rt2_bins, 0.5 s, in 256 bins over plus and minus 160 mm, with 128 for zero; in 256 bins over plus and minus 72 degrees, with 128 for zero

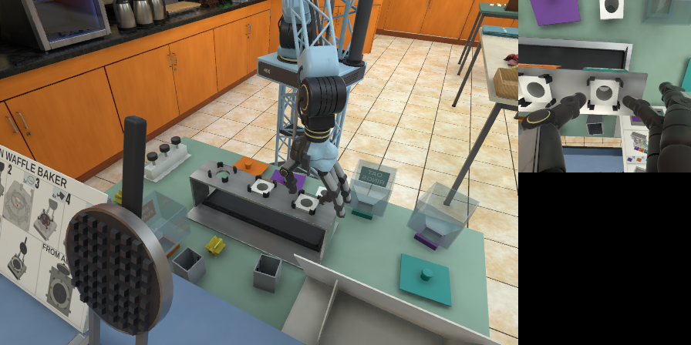R 572 467 184, 0 1 -100, -27 96 1, 63, tips 0 -44 176, 30 100 174, 0 42 178, -30 100 174. Camera 1123 800 732, -58 -54 -61, -69 72 2

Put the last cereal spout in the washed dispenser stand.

0 127 128 130 128 128 129 137 128 127 128 128 139 120 128 129 128 128 139 120
